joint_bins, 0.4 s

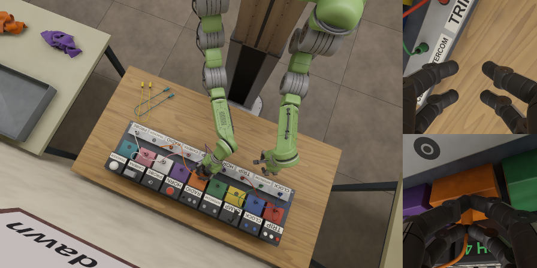R joints -33 11 31 50 -4 -85 -9, 621 13 75, 54 -19 -82, 34 94 0, 0, tips 18 -4 146, 18 6 146, -18 5 147, -18 -13 147. L joints 10 -29 89 46 49 -133 67, 463 264 166, 1 0 -100, -88 -47 0, 24, tips 18 20 147, 18 -20 146, -18 -20 146, -18 20 147. Torso joints 786. Base. Camera 703 42 1237, -23 -10 -97, -41 91 0

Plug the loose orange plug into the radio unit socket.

128 128 128 128 128 128 128 22 128 111 134 128 149 138 128 151 138 128 109 137 128 128 128 128 128 128 128 48 128 128 128 128 128 128 128 128 128 128 128 128 128 128 128 128
